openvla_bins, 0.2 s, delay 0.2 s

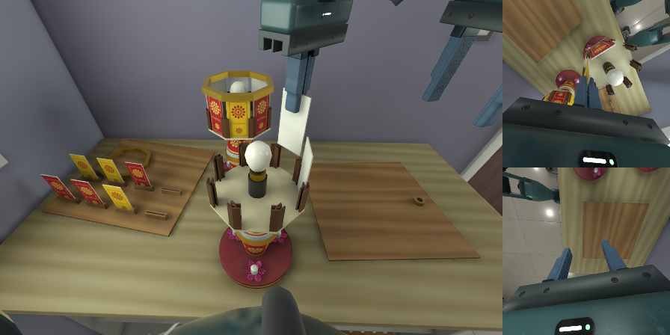R 249 -78 255, 0 75 66, -27 -64 72, 56. L 65 -96 312, 0 75 66, -75 43 -50, 1. Base. Head 6 41. Camera 482, 0 -75 -66

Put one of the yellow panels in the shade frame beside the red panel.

128 128 128 128 128 128 130 128 130 130 128 128 128 0 128 128 128 128 128
